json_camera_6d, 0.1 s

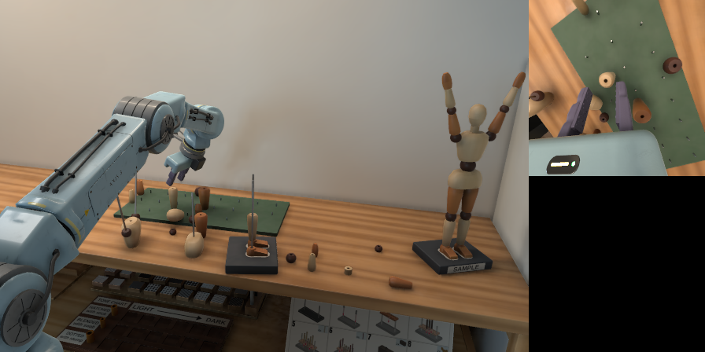R -239 2 1245, -43 74 51, 48 -29 83, 37. Camera 541, 2 -94 -34
{"arm": {"position": [-0.239, 0.002, 1.245], "rotation": [-0.765, -0.601, 0.231, 0.479, -0.290, 0.829], "gripper": 0.037}}

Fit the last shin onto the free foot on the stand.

{"arm": {"position": [-0.238, 0.003, 1.245], "rotation": [-0.765, -0.601, 0.230, 0.478, -0.291, 0.829], "gripper": 0.037}}
